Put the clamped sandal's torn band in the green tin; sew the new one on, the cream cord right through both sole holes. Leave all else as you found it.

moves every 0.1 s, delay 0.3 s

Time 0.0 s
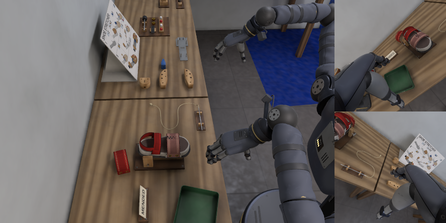C546 R564683501500600500400500508096t515488623i521606624m504606625r487607622l472604602e665644524 L548685378500600500600500492096t515512623i521394624m504394625r487393622l472396602e576655297

hold
B505500502
B518500508
B534500515
B546501520
B551501523
L498501499 B549501521
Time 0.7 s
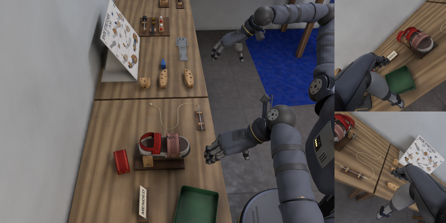C546 R559683500499600500400499507096t515488623i521606624m504606625r487607622l472604602e661644524 L545684377499600500600501493096t515512623i521394624m504394625r487393622l472396602e574655297

B539501516
B524500511
hold
hold
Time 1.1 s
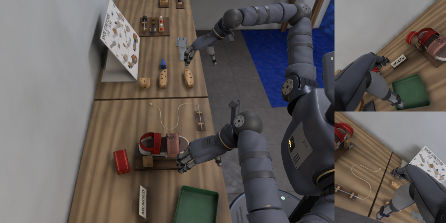C546 R530684494500600500400500501096t515488623i521606624m504606625r487607622l472604602e632644525 L524685370500600500600500499096t515512623i521394624m504394625r487393622l472396602e560655292

hold
hold
L498501500
hold
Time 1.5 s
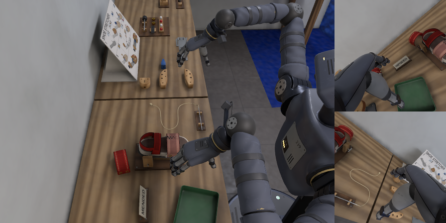C546 R526683493500600500400500499096t515488623i521606624m504606625r487607622l472604602e624644525 L521685369500600500600500501096t515512623i521394624m504394625r487393622l472396602e556655291

hold
hold
hold
hold
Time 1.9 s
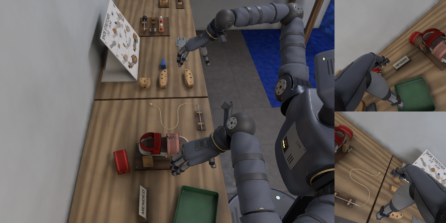C546 R526683493500600500400500499096t515488623i521606624m504606625r487607622l472604602e624644525 L521685369500600500600500501096t515512623i521394624m504394625r487393622l472396602e556655291

hold
Li501500500r500505501
Lm501500500r500528499l501515506
Li502500500m502500500r501560477l505546502
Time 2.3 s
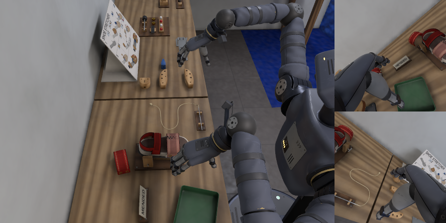C546 R526683493500600500400500499096t515488623i521606624m504606625r487607622l472604602e624644525 L521685369500600500600500501096t515512623i521394624m504394625r487393622l472396602e556655291

Lr502557452l507562477
Lr505531449l506545454
Lr502506470l504516459
Lr500500490l501501482
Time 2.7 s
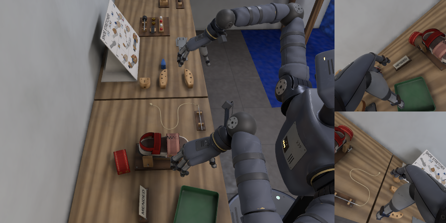C546 R526683493500600500400500499096t515488623i521606624m504606625r487607622l472604602e624644525 L521685369500600500600500501096t515512623i523395624m505394625r486444609l473431608e556655291

Lr500500497
Ll501500498
Ri498500500m500487500r500495501
Ri496500500m500461491r500472499l501485506
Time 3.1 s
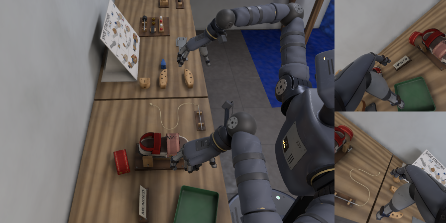C546 R526683493500600500400500499096t515488623i521606624m504606625r487607622l472604602e624644525 L521685369500600500600500501096t515512623i523394624m506394625r490460567l479462563e556655291

Ri495500500m501444468r501440477l505454502
Rm502456454r502443452l507438477 Ll500499499
Ri498500500m502479462r506470449l506455454
Rm501495481r502494470l504484459
Rr500499493
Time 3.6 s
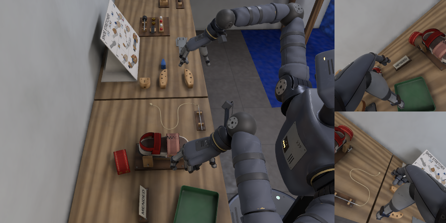C546 R526683493500600500400500499082t515488623i517606624m505564613r484571618l473583609e624644525 L521685369500600500600500501096t515512623i523394624m506394625r490460566l479462561e556655291

Rm500500498r500500497l501500495
R501505499t500506502i500494502l501501498 L500501502500502500500
R503516498t500512502i500489502 L498503507499506501500
R505527496500499500500t500511501i500488501 L496505515498512502500
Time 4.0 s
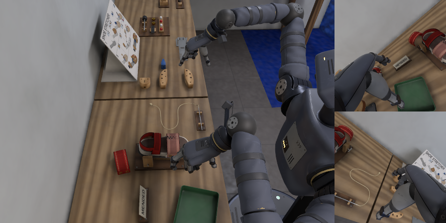C546 R526683493500600500400500499072t515488623i515605624m506543575r491540568l478539562e624644525 L521685369500600500600500501096t515512623i523394624m506394625r490460566l479461560e556655291

R506534496500498500500t500510499i500489497 L494508523498518502500
R507538496t500508495i500490491 L493510528497522503500
R508539495500499500500t500510489i501488483 L492511530497525504500
R508538495500499500500t501511484i501490486e504504501 L492512531497527504500
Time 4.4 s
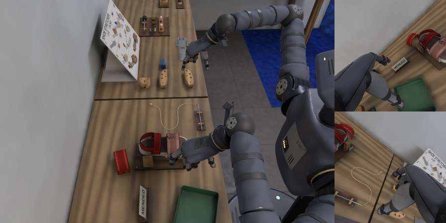C546 R527690492500600500400500499055t515498625i515594626m506544574r490540566l479539560e624647526 L520686372499600498600501492096t515512623i523394624m506394625r490460566l479461560e555656292

R508538494500498500500t501510487i501491492 L492512532497527503500
R507538495t501512492i501490498 L492512532497526504500
R507539495500499500500t500510497i501488499 L492512532497526504500e490508516
R506537496t501511499i501495500 L492512531497526504500
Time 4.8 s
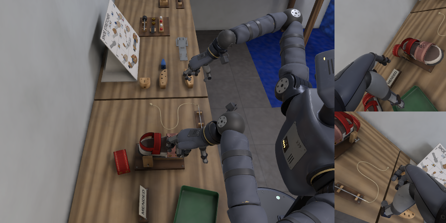C546 R530706490500600500400500497034t516512614i516578610m506544574r490540566l479539560e626652528 L516691384493600495590504457096t515512623i523394624m506394625r490460566l479461560e550661297

R505532497500499500500i501495500 L492511531497527504500
R503527498t501505500i500497500 L491512531497527504500
R502524499t500497500i500498499 L491512531497527504500
R501522500t500502498i501492497m500500498r500500498l500500498 L492512531497526504500
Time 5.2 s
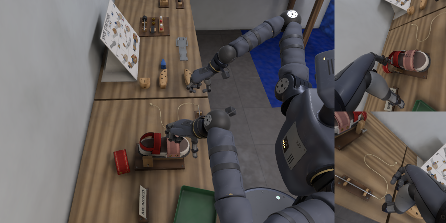C546 R533722488500600500400500495015t517525606i518566608m506543574r490540566l479539560e625654529 L512696398486599494567505426096t515512623i523394624m506394625r490460566l479461560e545665304

R500521500t500502500i500499500m500501500r499500500l500499500 L492511530497525503500
R500521500t500506498i501495498m500500499r500500499l500500499 L493513526497522503500
R500521500t500501501i499503502m500500501r500500501l500500501 L495520519498517503500
R500519500i499503501 L497526512499511502500
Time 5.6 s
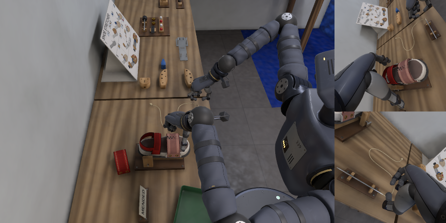C546 R534733488500600500400500494010t518528606i518562607m506543574r490540566l479539559e623658531 L508701411479598496533503406096t515512623i523394624m506394625r490460566l479461560e540670314

R500514499t500498501 L499531505e498515504
R500510499 L499532501500502501500e500513497
R500508500 L500532499
R501507500 L500530499500500500500
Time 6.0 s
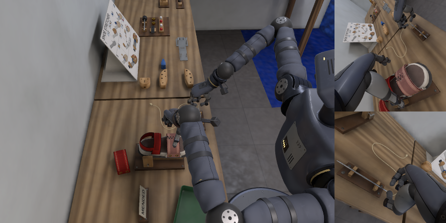C546 R534742488500600500400500494006t518532606i518562608m506544574r490540566l479539560e620664532 L505709420475597498507500400096t515512623i523394624m506394625r490460566l479461560e537677322

L500524500
R500501500 L500516500
L501507500
hold
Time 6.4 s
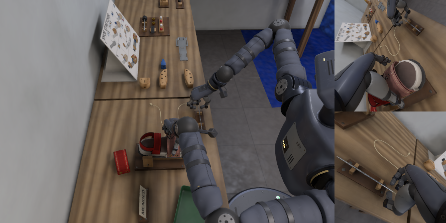C546 R534746488500600500400500494008t518531606i518563608m506544574r490540566l479539560e619666533 L505722421474597498506500400096t515512623i523394624m506394625r490460566l479461560e537683321

hold
hold
R501499500t500505500i501495500 Lt500495501i500508501m500505500
hold
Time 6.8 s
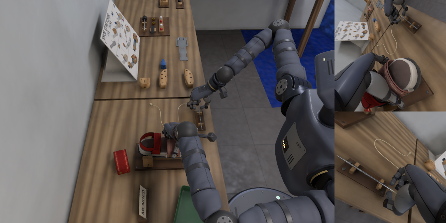C546 R534746488500600500400500494008t518531606i518563608m506544574r490540566l479539560e619666533 L505727421474597498506500400096t515512623i523394624m506394625r490460566l479461560e537685321

Ri501495500 Lt500495501i501507500m500505500
Ri500495500 Lt500494500i501500500m500505500
Rt500501500i500495500 L500500499t500498500m500505500
Rt500501500i500495500 Lm500505500
Rt500502500i501495500 Lt500494501i499506501m500502500r500500499l500500499
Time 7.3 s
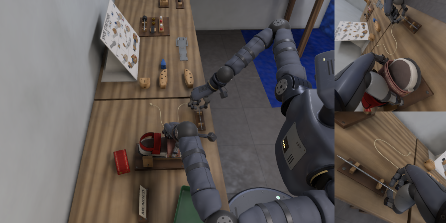C546 R534746488500600500400500494001t518535606i519559608m506544574r490540566l479539560e619666533 L505727421474597498506500400092t515507624i523401625m506399625r490460566l479461560e537685321

Rt500503500 Lt500487502i499509501m500505500r500500497l500500497
Rt500499500i500499500 Lt500482502i499511501m500508500
Rt500502498i500497498m500500499r500500499l500500499 Lr500500497l501500497
Rt501505496i501494496m500500497r500500497l500500497 Lr500500497
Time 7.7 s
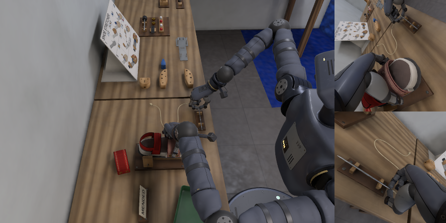C546 R534746488500600500400500494000t518537606i519553608m506544574r490540566l479539560e619666533 L505727421474597498506500400090t516506624i524401625m506401625r490460566l479461560e537685321

Rt501508495i502493495l501500497 Lr500500497l501499498
Rt501507497i501494496m500500497r500500497 Lt500484502r500500497l500500498
Rt501507497i501493496m500500497r500500497l501501498
Rm500500497r500500497l500500498 Lr500499497l500500498
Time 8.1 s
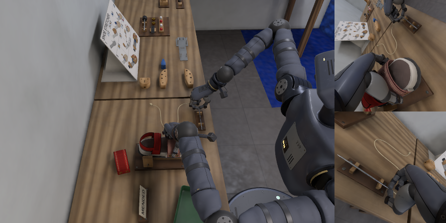C546 R534746488500600500400500494000t518537606i519551608m506544573r490540565l479539559e619666533 L505727421474597498506500400087t515504624i524402625m506402625r490460562l479461556e537685321

Rt501505498i501495497m500500497r500500497l500500498
Rt501503500i501497499m500500497l500500498
Lr499499499l500499498
Rt501503499m500501500r499502500l500501500 L500498500
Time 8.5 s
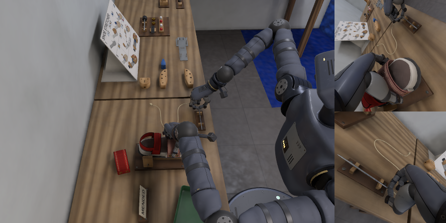C546 R534746488500600500400500494000t518538605i519551607m506544569r490540561l479540555e619666533 L505727421474597498506500400087t515504624i524402625m506402625r490460559l479460554e537685321

Ri500497498m500500501 L500491500
Rm500500502r500501501l500500501 L500483500t499484502i500510502r500499499l500499499
L500475500
L500468499
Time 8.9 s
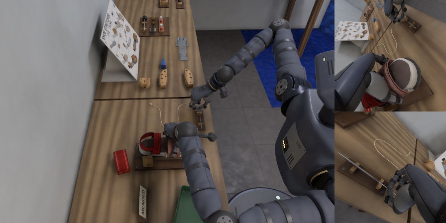C546 R534746488500600500400500494000t518538606i520551608m506544566r490540559l479540554e619666533 L505727421474597498506500400087t515504624i524402625m506402625r490459557l478459551e537685321

L502463494
Rt501505498i501495497m500500499r500500499l500500499 L505463487
L512476470500499500500t502483502i499509501r500499500e508486471
Rt501506497i501494496m500501498r499501498l500501498 L518492453500498500500e514494454
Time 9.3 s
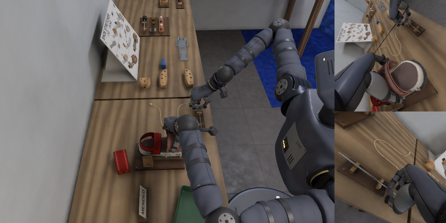C546 R534746488500600500400500494000t518538606i519551608m507544568r490541560l478540555e619666533 L505717421474597498506500400088t514505624i524403625m506402625r490458556l478458551e537680321

L521502443500497499500
Rt501507496i502493495m500501498r500501498 L522505442500497499500
L522506443
R500500500m500500498r500501498l500501499 L522507443499498499500
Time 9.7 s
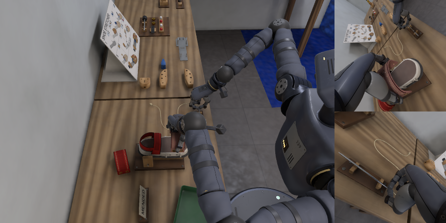C546 R534746488500600500400500494000t518538606i519551608m507544567r490542559l478540553e619666533 L510706409473596498507500400088t515505625i524403625m506402625r490457556l478458551e541675310

L522506442499498499500e541504447
L522508442500498499500
L521512446500498500500
L519518453
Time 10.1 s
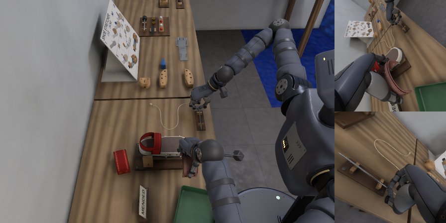C546 R534746488500600500400500494000t518538606i519551608m507545564r490543557l478541552e619666533 L520708385474596497511500401088t515505625i524402625m506402625r490457556l478458551e553679287

L512529468499499499500
L506538484499499499500
L502537495
L500529499
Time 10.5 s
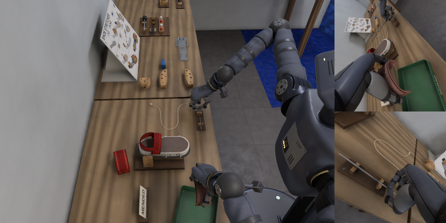C546 R534746488500600500400500494000t518538606i519551608m507545564r490543556l478542552e619666533 L528712365474596497513501401088t515505625i524403625m506402625r490457556l478458551e574682269

L500516500
hold
hold
hold
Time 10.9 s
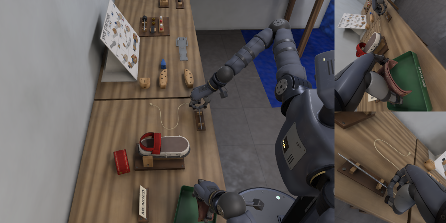C546 R534746488500600500400500494000t518538606i519551608m507545564r490543556l478542552e619666533 L531728358474597496514500401088t515505625i524403625m506402625r490457556l478458551e580687266

hold
L500509501
L500518501
L500522501e502504498
R500500500 L500521500
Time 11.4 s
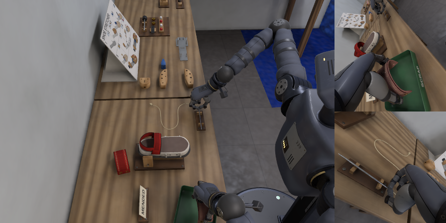C546 R534746488500600500400500494000t518538606i519551608m507545564r490543556l478542552e619666533 L531729358474597496514500401088t515505625i524403625m506402625r490457556l478458551e580688266

L500517500
L501512500
L500506500
L500502500
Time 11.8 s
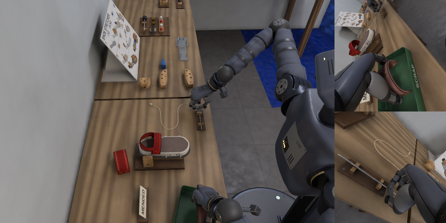C546 R534746488500600500400500494000t518538606i519551608m507545564r490543556l478542552e619666533 L531737358474597496514500401088t515505625i524403625m506402625r490457556l478458551e580690266

hold
hold
Lt501492502i500504501m500504501
Lt499500500i500501500m500501500
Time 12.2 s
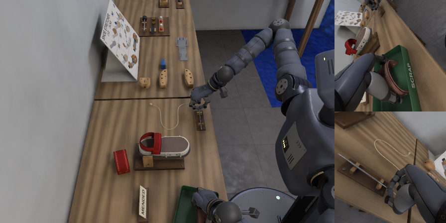C546 R534746488500600500400500494000t518538606i519551608m507545564r490543556l478542552e619666533 L531741358474597496514500401088t515505625i524403625m506402625r490457556l478458551e581691266

Lt500501500i500499500m500498500
Lt500502500i500497500m500497500
Lt500503500m500496500
Lt500505499i500494499m500493500r500501502l500501501
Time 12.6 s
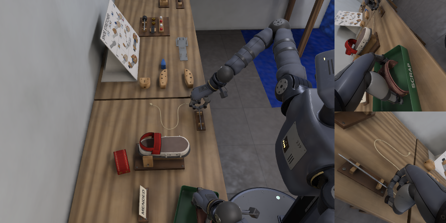C546 R534746488500600500400500494000t518538606i519551608m507545564r490543556l478542552e619666533 L531741358474597496514500401089t515506625i524402625m506402625r490457556l478458551e581691266

Lm500495500r500502504l501502505
Lr500501503l500501504
Lr500501506l501502504
Lr500501505l501501504
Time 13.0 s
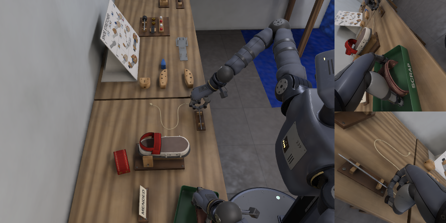C546 R534746488500600500400500494000t518538606i519551608m507545564r490543556l478542552e619666533 L531741358474597496514500401096t515510624i524397625m506396625r490458557l478459551e581691266

Lr500501505l501500504
Lr500500502
Lr500500501
Lr500500501l500500501
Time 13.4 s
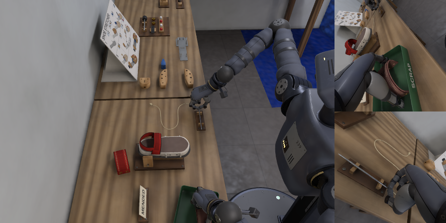C546 R534746488500600500400500494000t518538606i519551608m507545564r490543556l478542552e619666533 L531741358474597496514500401096t515512623i524394624m506394625r490459562l479461556e581691266

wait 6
L500494500
L500484500
L500472500
L500462500
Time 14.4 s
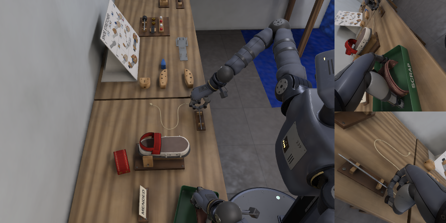C546 R534746488500600500400500494000t518538606i519551608m507545564r490543556l478542552e619666533 L531741358474597496514500401096t515512623i524394624m506394625r490460566l479461560e581691266

L495457504
L486455511500499501500
L473464520500498501500e468485519
L460479529500498502500
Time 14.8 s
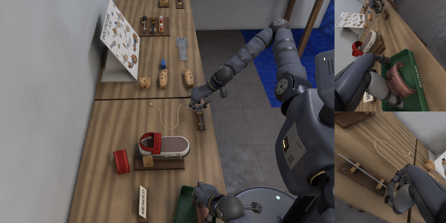C546 R534746488500600500400500494000t518538606i519551608m507545564r490543556l478542552e619666533 L531730358474597496514500401096t515512623i524394624m506394625r490460566l479461560e580688266

L452491534500497502500
L450497536500497502500
L450500536499497503500
L450501536499497503500
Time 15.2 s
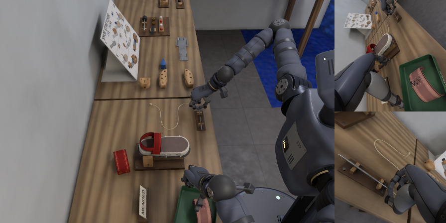C546 R534746488500600500400500494000t518538606i519551608m507545564r490543556l478542552e619666533 L520715366473596495516500401096t515512623i524394624m506394625r490460566l479461560e568682273

L450501536500497503500e470498545
L449501536500497503500e474496546
L449501536500497504500e477496548
L450501536500497504500
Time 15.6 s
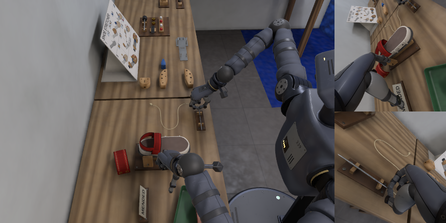C546 R534746488500600500400500494000t518538606i519551608m507545564r490543556l478542552e619666533 L498714381471595493521499402096t515512623i524394624m506394625r490460566l479461560e551682291

L450501536499497504500
L449500536500497503500
L453506533500497503500
L462516527500497503500
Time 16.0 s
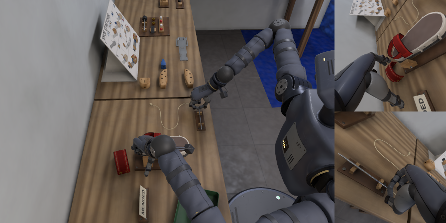C546 R534746488500600500400500494000t518538606i519551608m507545564r490543556l478542552e619666533 L476714395468594491525500403096t515512623i524394624m506394625r490460566l479461560e540681311

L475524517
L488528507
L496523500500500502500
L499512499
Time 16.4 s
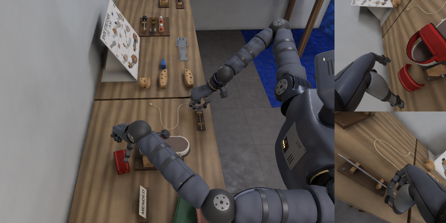C546 R534746488500600500400500494000t518538606i519551608m507545564r490543556l478542552e619666533 L457717409466593489529499404096t515512623i524394624m506394625r490460566l479461560e535681336

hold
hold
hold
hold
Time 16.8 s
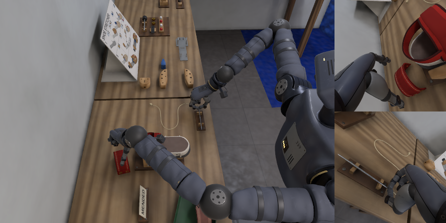C546 R534746488500600500400500494000t518538606i519551608m507545564r490543556l478542552e619666533 L454725410464593489529500404096t515512623i524394624m506394625r490460566l479461560e535686340

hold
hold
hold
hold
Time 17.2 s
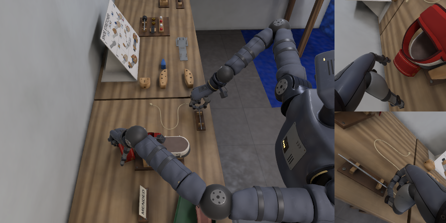C546 R534746488500600500400500494000t518538606i519551608m507545564r490543556l478542552e619666533 L454725410464593489529500404096t515512623i524394624m506394625r490460566l479461560e535686340

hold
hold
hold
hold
